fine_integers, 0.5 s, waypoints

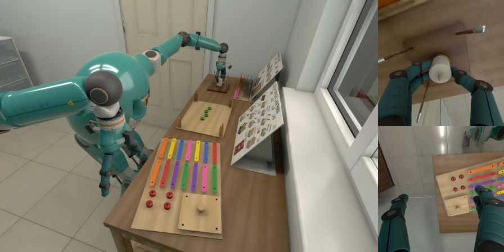R 365 -471 251, 0 0 -100, 0 100 0, 126, tips 0 -75 146, 12 74 147, -12 74 147. L 416 701 70, 0 0 -100, -33 -94 0, 32, tips 0 25 145, 12 -25 146, -12 -24 146. Base. Camera 648 -786 666, -25 78 -57, 95 32 3
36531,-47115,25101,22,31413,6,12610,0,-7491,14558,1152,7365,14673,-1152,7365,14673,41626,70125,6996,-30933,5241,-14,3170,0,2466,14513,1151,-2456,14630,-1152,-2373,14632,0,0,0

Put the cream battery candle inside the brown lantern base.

36534,-47099,25070,20,31414,3,12610,0,-7487,14560,1152,7360,14675,-1152,7360,14675,41634,70114,5742,-30923,5227,-66,1793,0,2361,14455,1151,-2363,14571,-1152,-2278,14582,-1,3,3
